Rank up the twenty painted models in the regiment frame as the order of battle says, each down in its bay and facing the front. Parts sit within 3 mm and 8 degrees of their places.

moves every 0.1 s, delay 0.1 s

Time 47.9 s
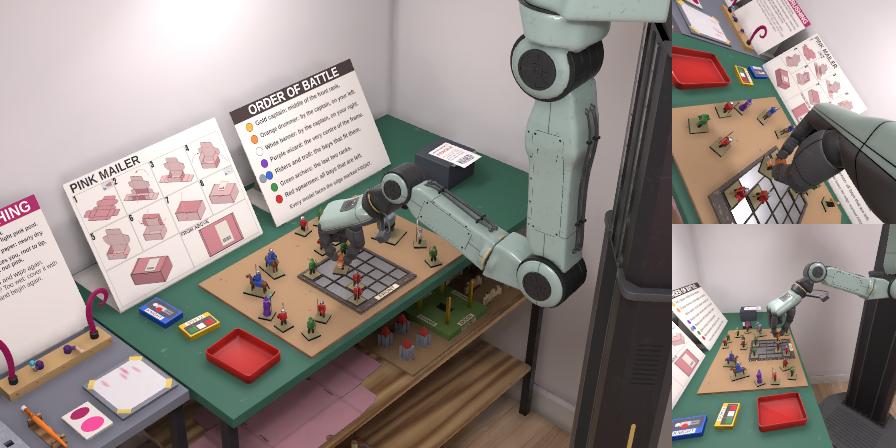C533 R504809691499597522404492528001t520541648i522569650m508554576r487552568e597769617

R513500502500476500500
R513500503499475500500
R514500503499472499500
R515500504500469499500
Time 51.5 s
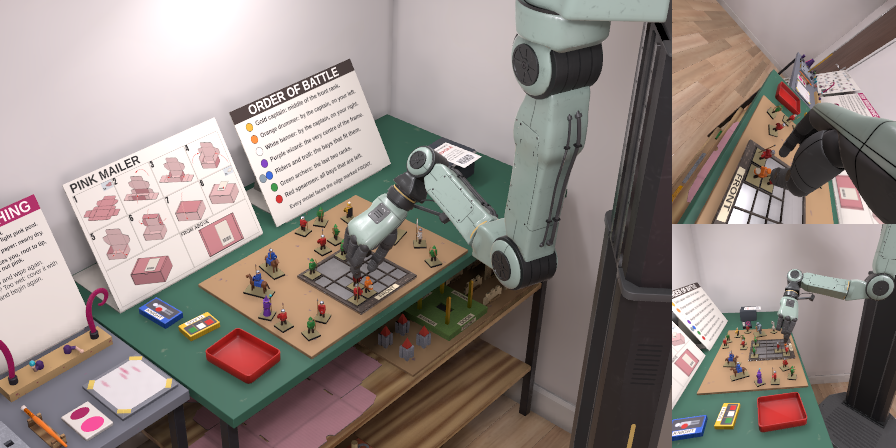C533 R516818691480597516419493442010t519536648i521577650m508552583r487550574e587769629

R483500483507524505500m500500503r500498504
R484501484507523505500m500500503
R488501488506517504500r500500502
R492500493505511502500m499500502r500500501
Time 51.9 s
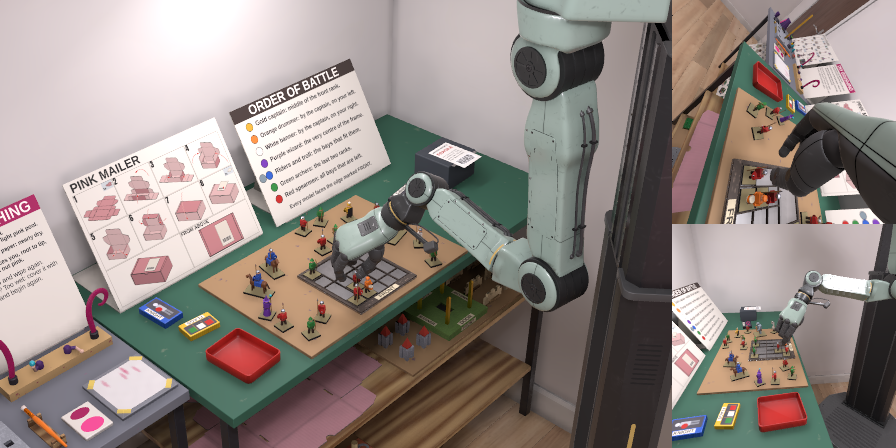C533 R509818685483593532404493472009t520536648i521576650m508552588r487548579e597768613

R496500497
R499501499501501501500m500500501
hold
hold
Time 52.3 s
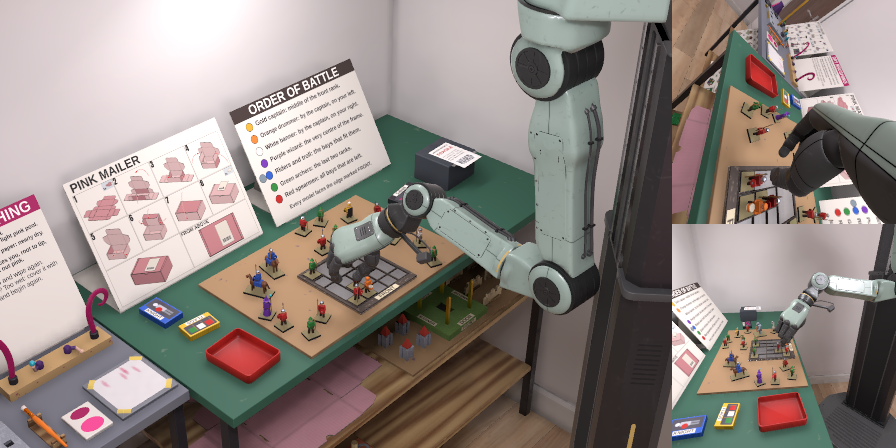C533 R507818684485592536403492478009t520536648i521576650m508552589r487548580e602768610

hold
R500499500
Re500504500
Re500508500
Re500511500
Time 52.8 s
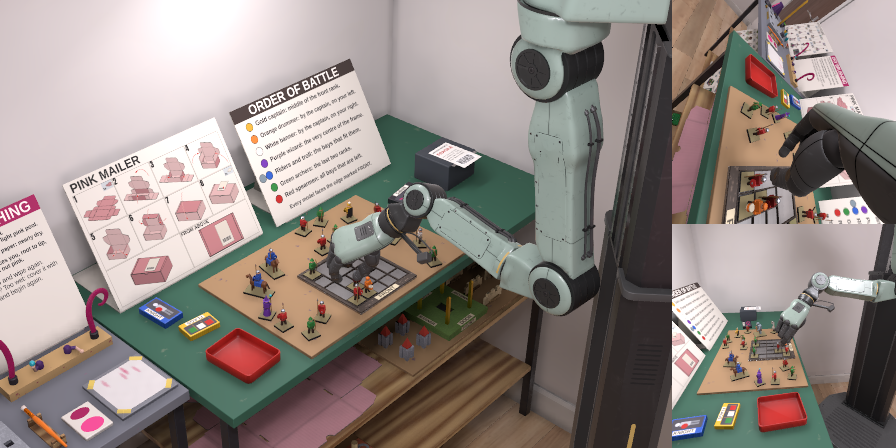C533 R507818684484592536403492478009t520536648i521576650m508552589r487548580e602768610

Re499513501
Re499516501
Re499518502
R500499500e498520502
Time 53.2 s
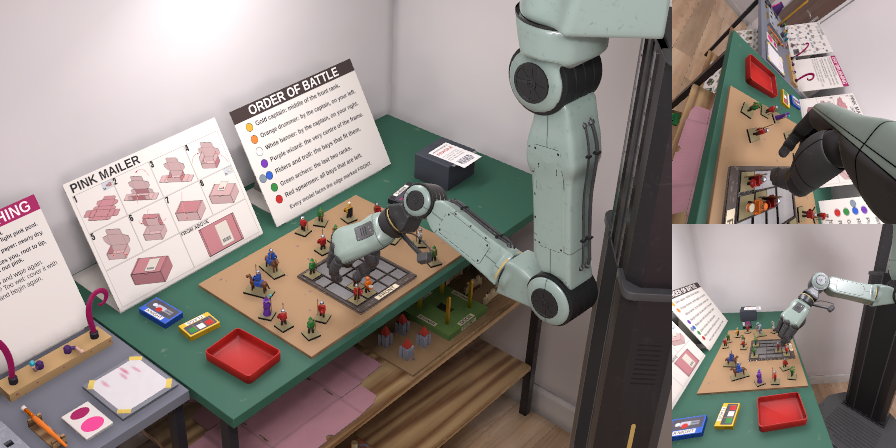C533 R507818684484592536403492478009t520536648i521576650m508552589r487548580e601774610

Re498521503
Re497521503
Re497521504
Re496521504
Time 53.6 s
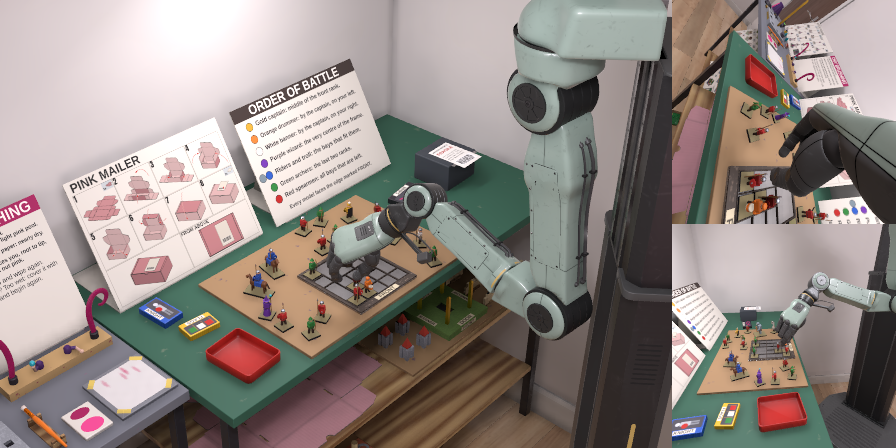C533 R507818684484592537403492478009t520536648i521576650m508552589r487548580e601783611

Re496521505
Re496520505
Re496519505
R500501500e496517505
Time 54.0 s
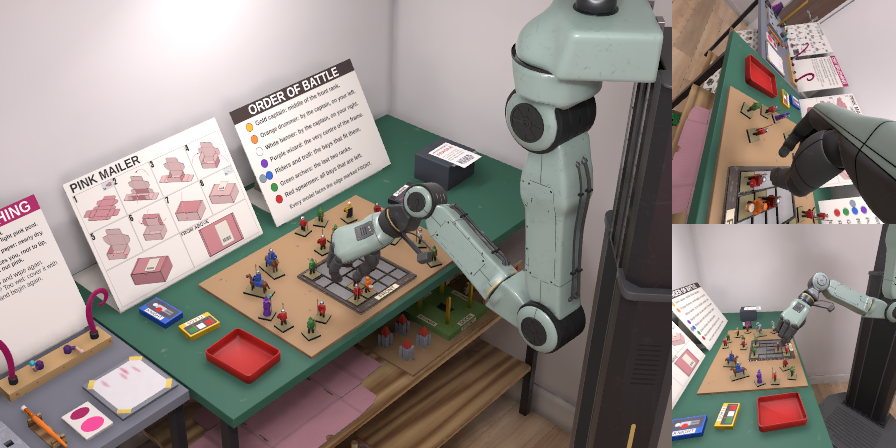C533 R507818684484592537403492478009t520536648i521576650m508552589r487548580e599792613

Re496514504
Re497511503
hold
Re499504502
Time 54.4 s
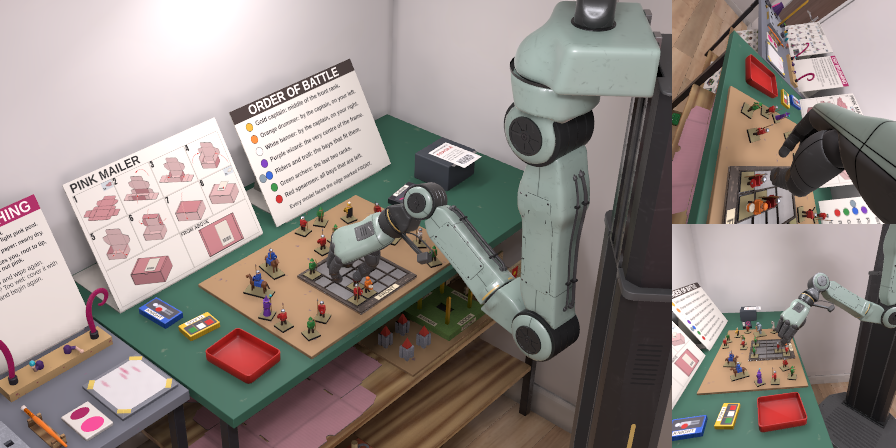C533 R507818684484592536403492478009t520536648i521576650m508552589r487548580e597798615

hold
hold
hold
R497501497501504501500
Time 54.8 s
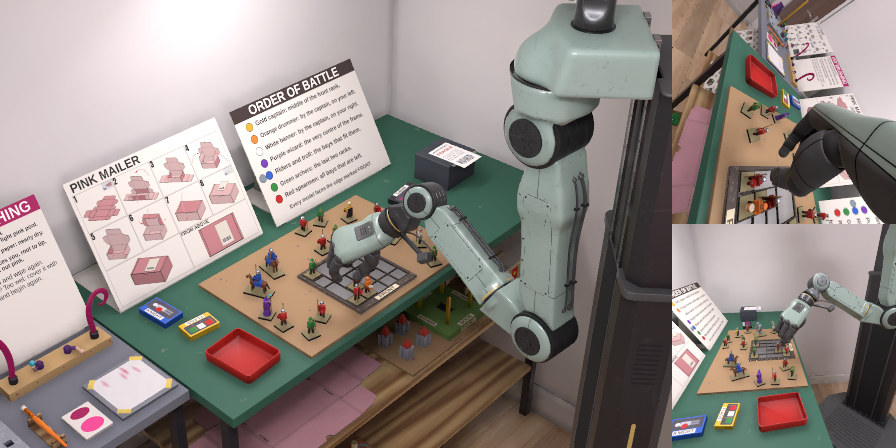C533 R507818684484592536403492478009t520536648i521576650m508552589r487548580e597800615

R493501494503509501500
R490501491504513500500
R488501489505515500500
R487500489506516501500
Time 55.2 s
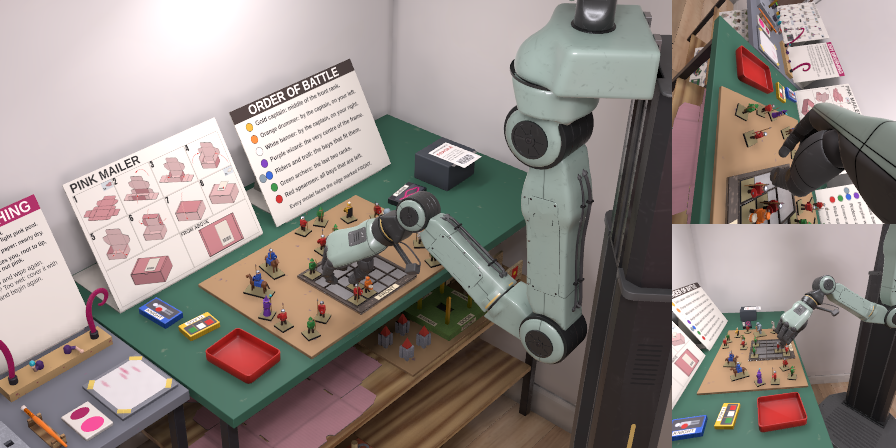C533 R504818681490590542401492493009t520536648i521576650m508552590r487548580e601799614

R487500490506516501500
R487501490506516500500
R487501490506516500500
R486501490506516500500
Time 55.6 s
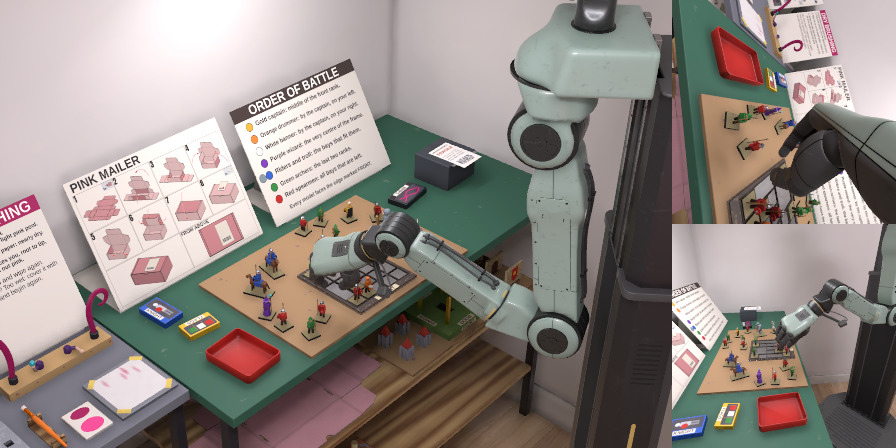C533 R499818677502586551402492517009t520536648i521576650m508552590r487548580e604799617

R485501490506517499500
R486501490505516499500
R491503493504510499500
R497504497502505499500
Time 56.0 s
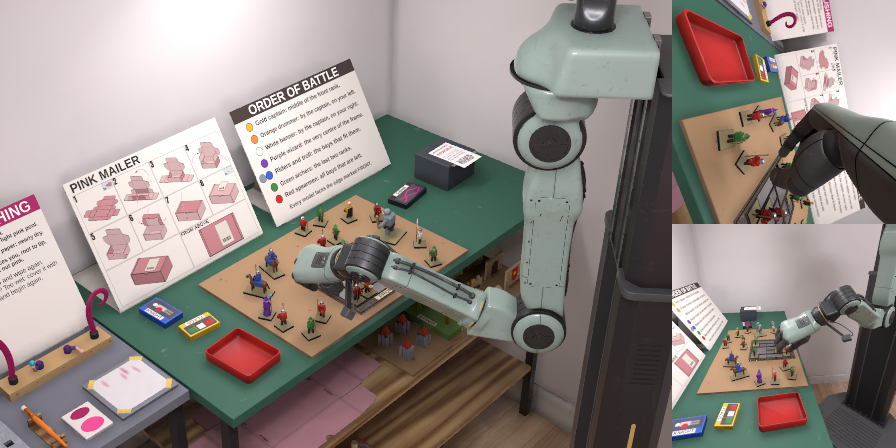C533 R493818673515581556408490539009t520536648i521576650m508552590r487548580e595800623

R500503500
hold
hold
hold
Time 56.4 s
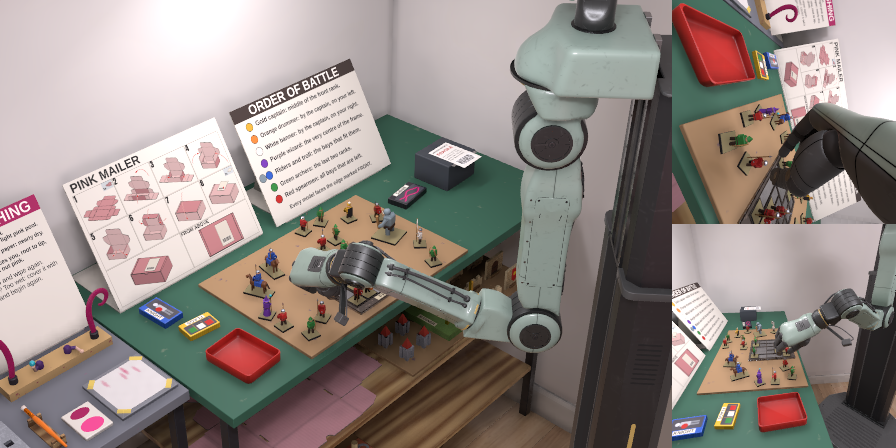C533 R493819673517581557409491541009t520536648i521576650m508552590r487548580e593800623

hold
hold
Re502495500
R500501500e504491500
Re504488500
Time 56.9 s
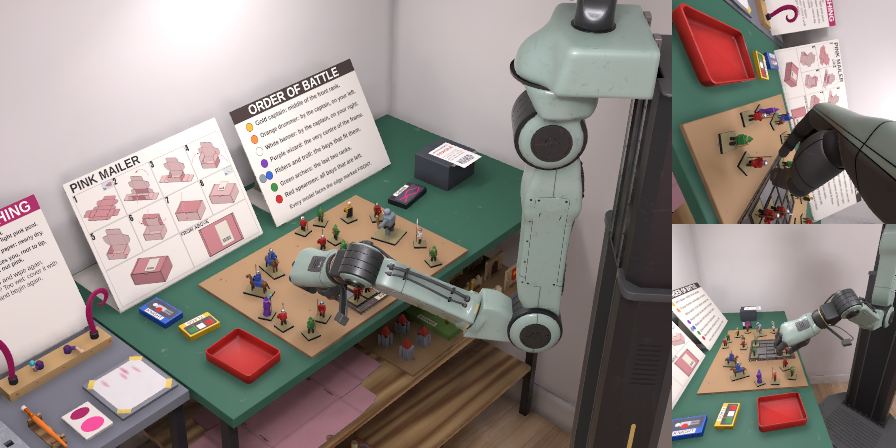C533 R493819673517581557409491541009t520536648i521576650m508552590r487548580e594799623

Re504486500
Re505484500
Re505482500
Re505481500
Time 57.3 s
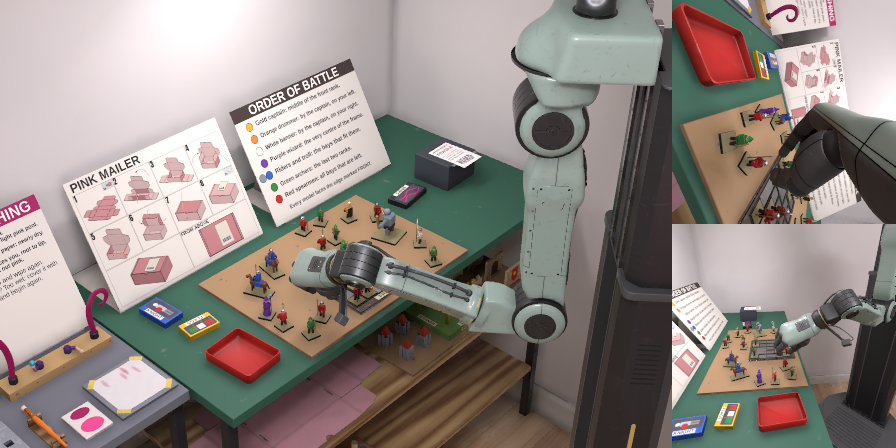C533 R493820673518581557409491541009t520536648i521576650m508552590r487548580e595793623

Re505480500
Re504479500
Re504479500
Re503479500
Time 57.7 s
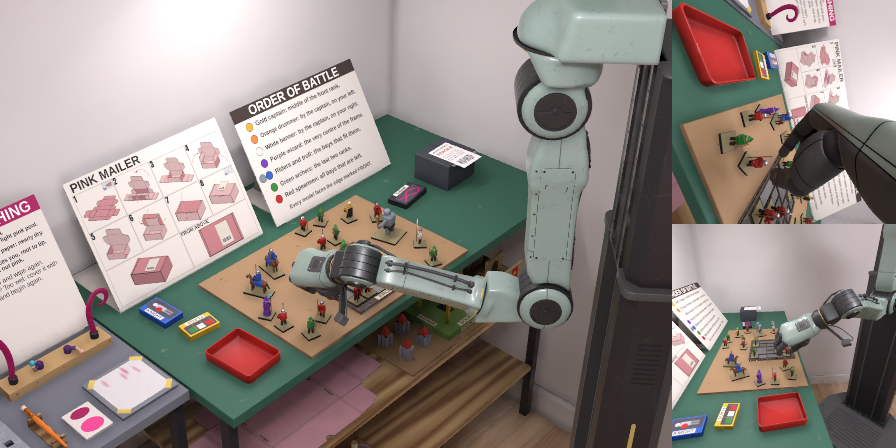C533 R493820673518581557409491541009t520536648i521576650m508552590r487548580e597784623

Re502479500
Re502481500
Re501483500
R500499500e501485500
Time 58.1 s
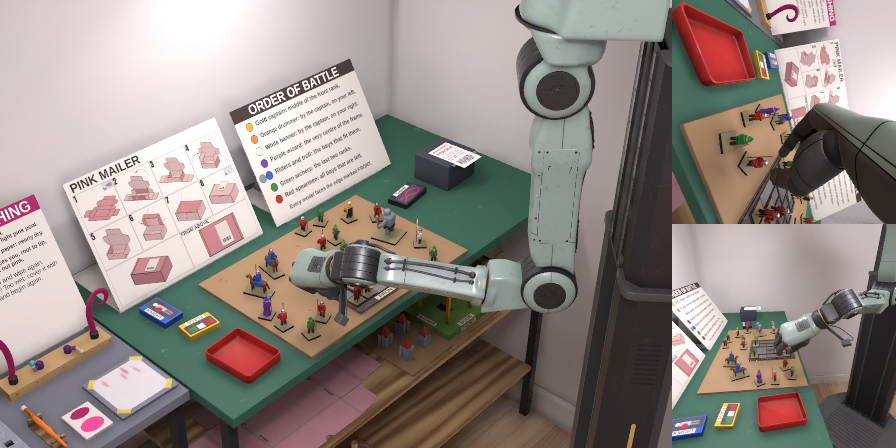C533 R493820673518580557409491541009t520536648i521576650m508552590r487548580e598775623

Re500488500
Re500491500
hold
Re500496500
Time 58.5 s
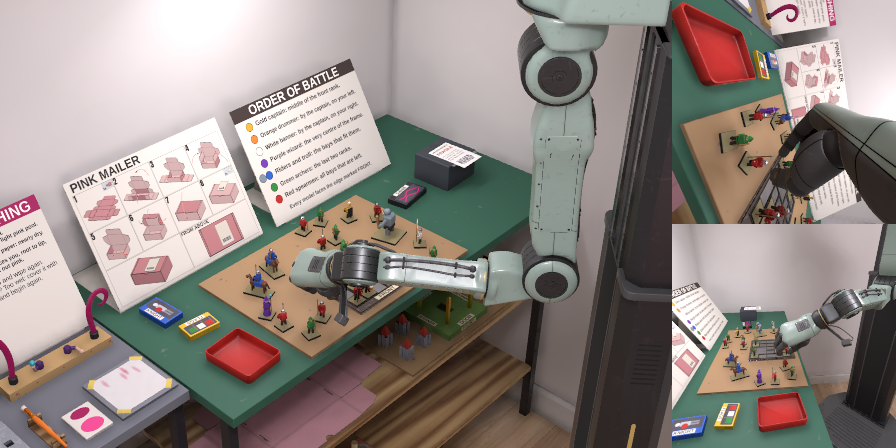C533 R493820673518580557409491541009t520536648i521576650m508552590r487548580e598770623

hold
hold
hold
hold
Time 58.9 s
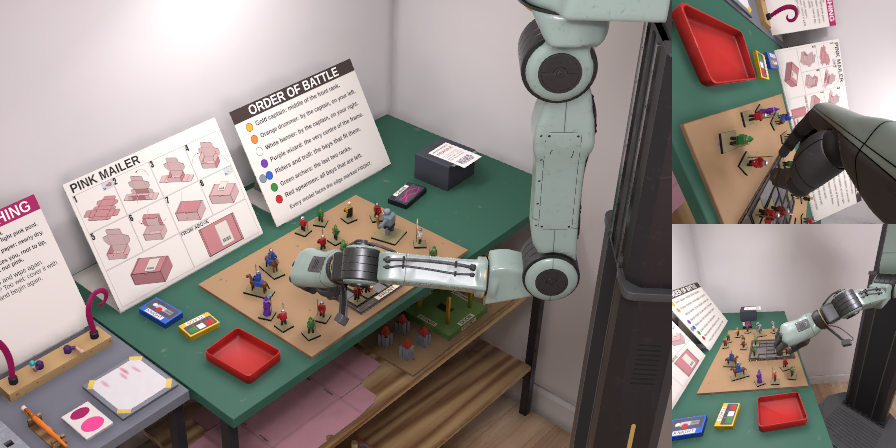C533 R493820673517581557409491541009t520536648i521576650m508552590r487548580e598769623

R500505500
R500511499500499500500
R500515499
R500516500
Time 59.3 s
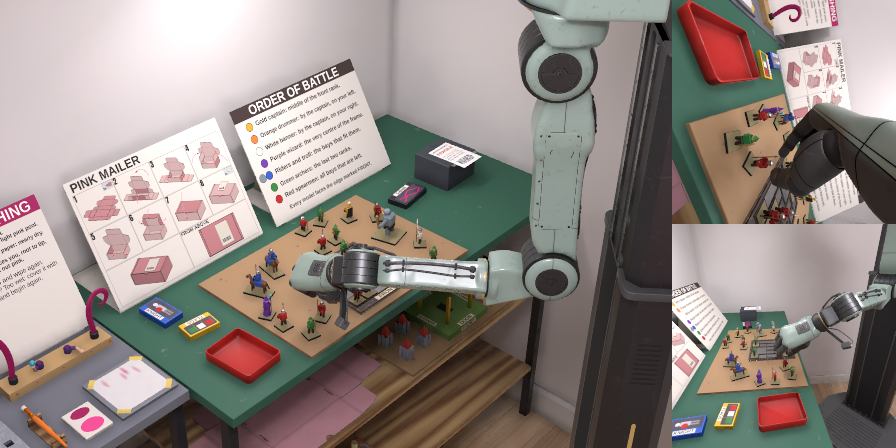C533 R493823673517581557409491540009t520536648i521576650m508552590r487548580e598769623

R500513500
R500509500
hold
hold
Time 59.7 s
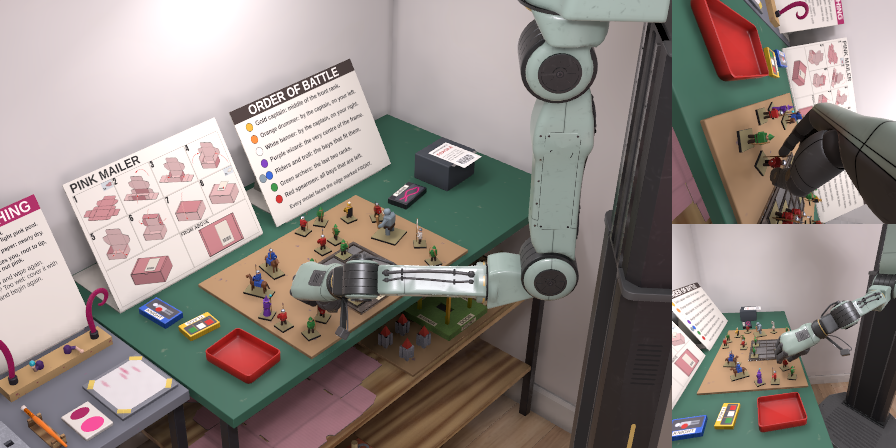C533 R493828673517580557409491540009t520536648i521576650m508552590r487548580e597769623

hold
R500500500t500503500i500497500
Rt499504500i500495500
Rt499504500
Rt500504500i501495500
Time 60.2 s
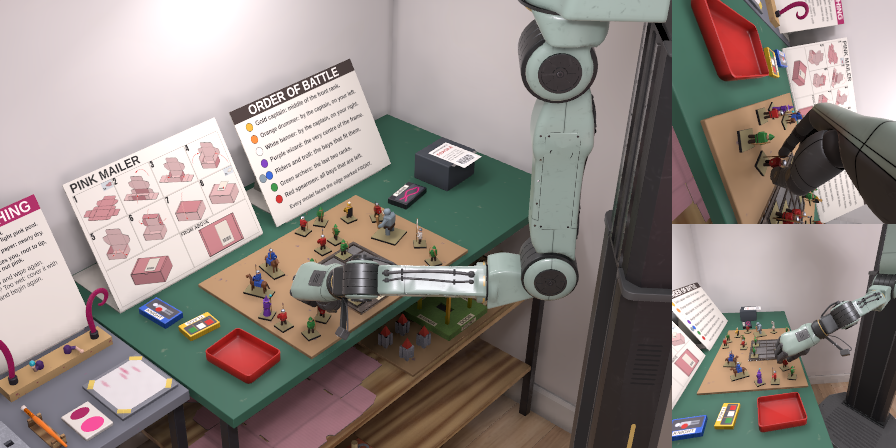C533 R493828673517581557409491540006t520538648i521574650m508552590r487548580e597769623

Rt500504500i500495500
Rt500504500i500495500
Rt500502499i500497499
Rt501506498i501494497m500500497r500500497
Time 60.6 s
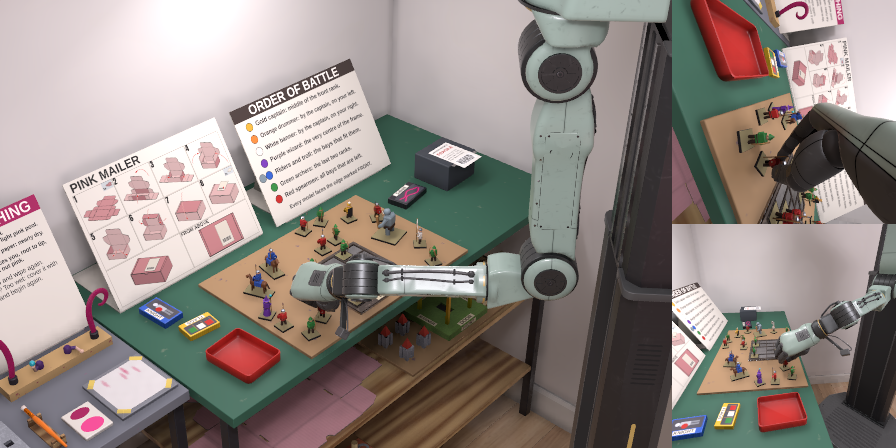C533 R493828673517581557409491540001t519541649i521570651m508552590r487548580e597769623

Rt502510497i502491496m500499496r500500496
Rt501510497
R500495500t501510497i501491497m500500496r500500496
R501487501500499500500m500500496
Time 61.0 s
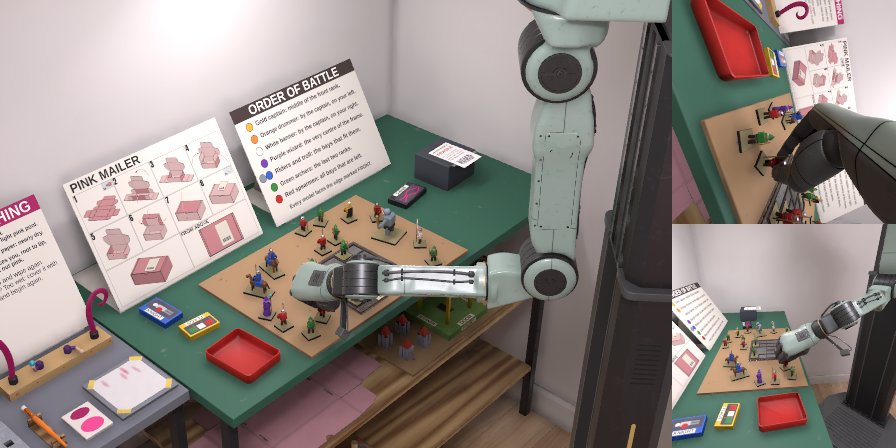C533 R493828673517581557409491540000t519541648i522569650m508551586r487548576e597769623

R505478505500495500500m500500496r500500497
R510469511500489500500m500500496r500501497
R512470513500487500500
R510481511500489500500m500500496r500501497
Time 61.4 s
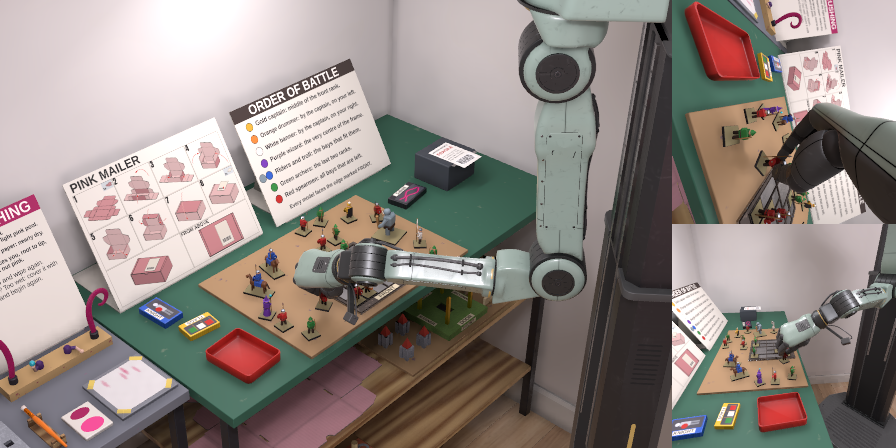C533 R495819675512581558406491532000t519542648i522569650m508552581r487549572e603768621

R506492507500492500500
Rm500501497r500501497
hold
hold
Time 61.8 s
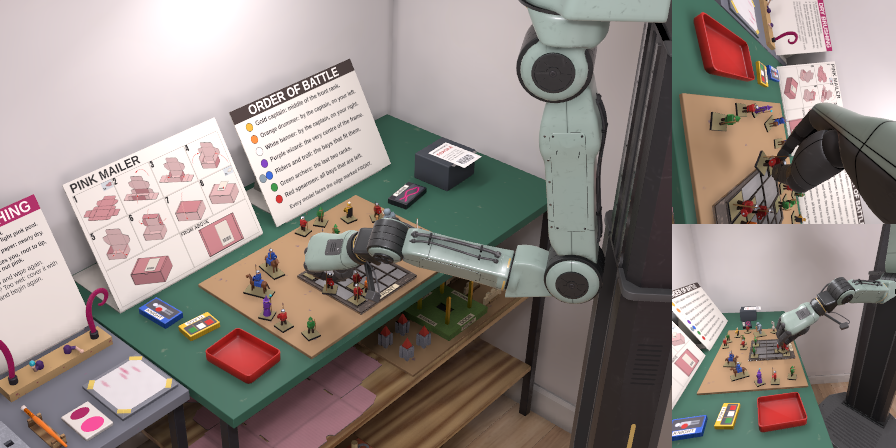C533 R497814678505581559403491521000t519542648i522569650m508552577r487550569e608767618

Rm500501499r499502499
hold
R500499500
Re500506500
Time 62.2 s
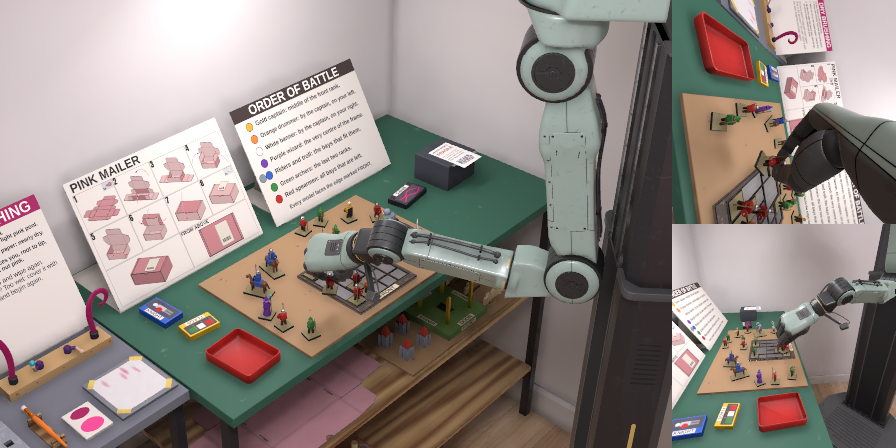C533 R497814678505581559403491521001t519542648i522569650m508554576r486552567e608767618

Re500511500
Re500513500
Re500514500
R500499500e499517501
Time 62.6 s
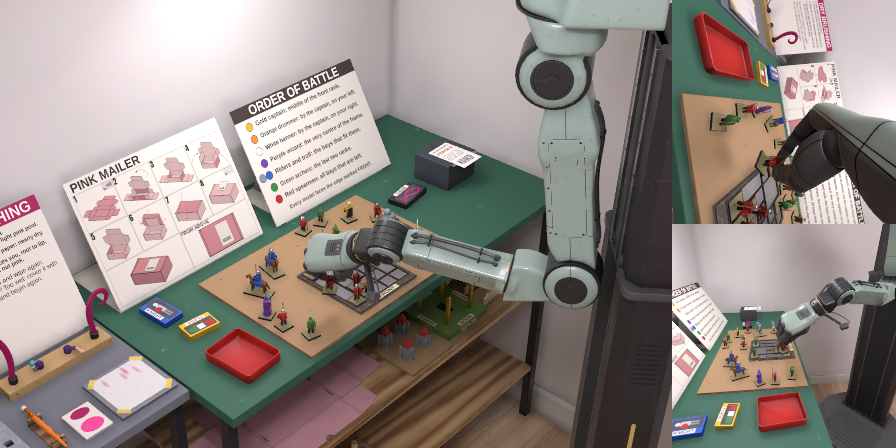C533 R497814678505581559403491521001t519542648i522569650m508554576r486552567e608771618

Re498519501
Re498520501
Re497520501
Re496520501
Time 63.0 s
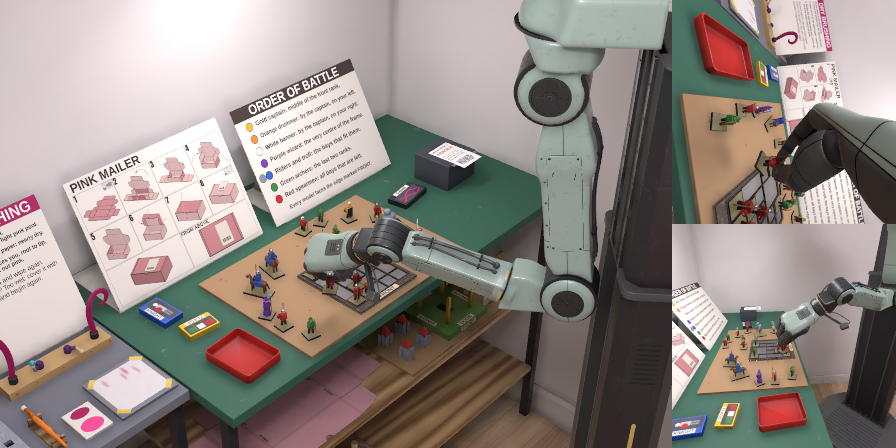C533 R497814678505581559403491521001t519542648i522569650m508554576r486552567e607779618

Re496520501
Re496520501
Re495520502
R500500500e495520502
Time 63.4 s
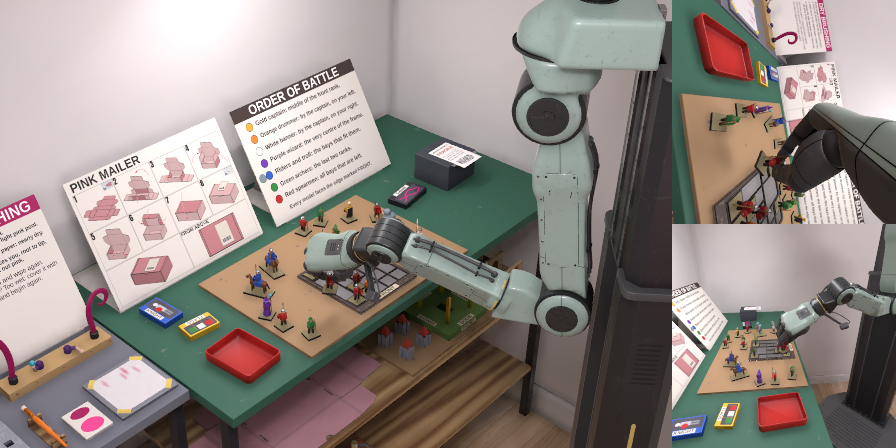C533 R497813678505581559403491521001t519542648i522569650m508554576r486552567e605788619

Re494520502
Re494518502
R500500500e495514501
Re497509501
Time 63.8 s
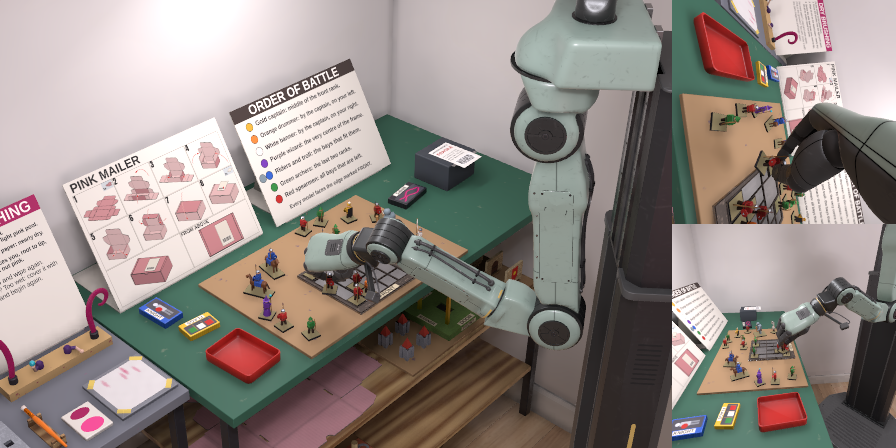C533 R497813678505581559403491521001t519542648i522569650m508554576r486552567e603796620

R500501500
hold
hold
hold
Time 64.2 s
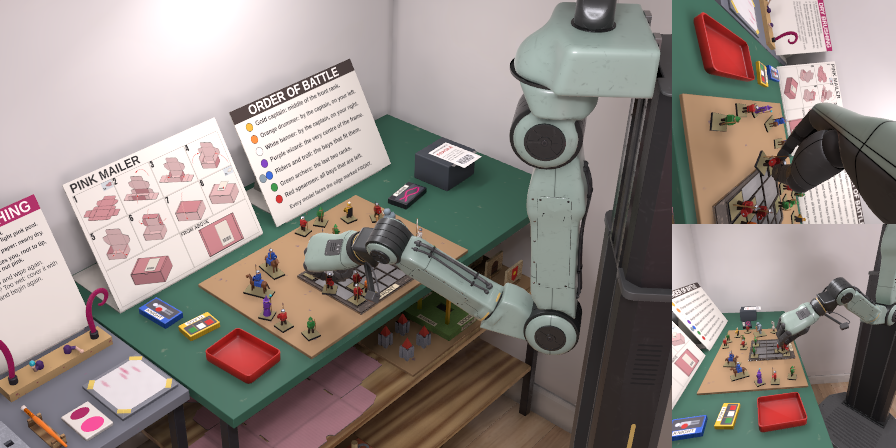C533 R497814678505581559403491521001t519542648i522569650m508554576r486552567e602799620

R501494501500499500500
R503488503500497500500
R507490508500491500500
R512495514500486500500
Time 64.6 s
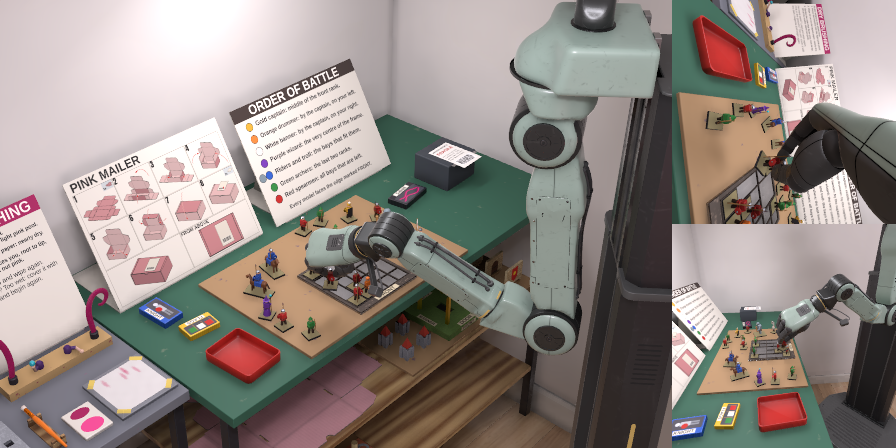C533 R498810679502581559402491517001t519542648i522569650m508554576r486552567e602799620

R515498516500484500500
R514499516500484500500
R513500515501485500500
R512500515501485500500
